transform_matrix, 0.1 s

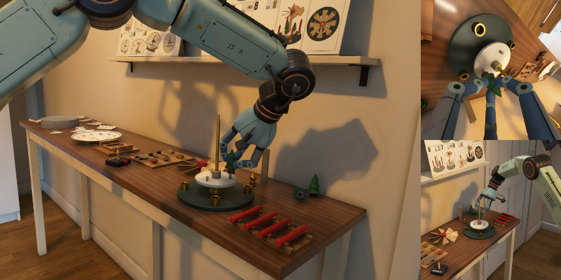R 536 -133 100, 11 59 -80, 14 79 60, 14, tips 0 -14 146, 13 8 146, -15 8 146. Base. Camera -22 -582 305, 71 67 -22, 69 -72 4
matrix: -0.984 0.139 0.110 0.536 0.178 0.786 0.592 -0.133 -0.004 0.602 -0.798 0.100; gripper: 0.014; thumb: 0.000 -0.014 0.146; index: 0.013 0.008 0.146; middle: -0.015 0.008 0.146
base: 0.000 0.000 0.000

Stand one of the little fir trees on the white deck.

matrix: -0.984 0.134 0.117 0.535 0.178 0.777 0.604 -0.132 -0.009 0.616 -0.788 0.096; gripper: 0.000; thumb: 0.000 -0.010 0.144; index: 0.003 0.004 0.141; middle: -0.004 0.003 0.141
